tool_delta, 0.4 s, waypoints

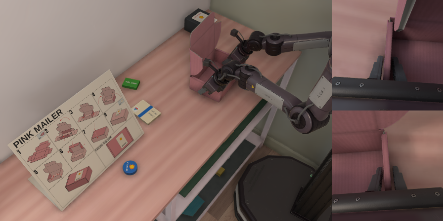R 287 1047 1177, -45 83 34, 56 -4 83, 22. L 161 1051 991, -45 84 29, 57 2 82, 19. Base. Camera 1076, 0 77 64, 100 0 0

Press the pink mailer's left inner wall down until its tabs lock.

R500500502500500500500 L500498506499502498494 B500500500
